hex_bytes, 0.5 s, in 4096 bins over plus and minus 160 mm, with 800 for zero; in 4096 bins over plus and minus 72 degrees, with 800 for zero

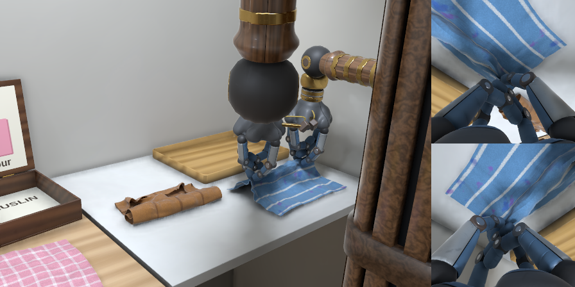R 260 461 1221, -4 100 5, -63 -6 77, 0, tips 0 -8 177, -25 0 112, 0 12 178, 16 0 148. L 115 460 1102, -4 100 4, 64 6 -77, 0, tips 0 7 176, -25 0 113, 0 -10 178, 16 0 149. Camera 516, 1 32 95, 100 -3 0

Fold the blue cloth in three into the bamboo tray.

80B813795800800800FFF8008008008008008008008008008008008007FF7E9791800800800FFD800800800800800800800800800800800800
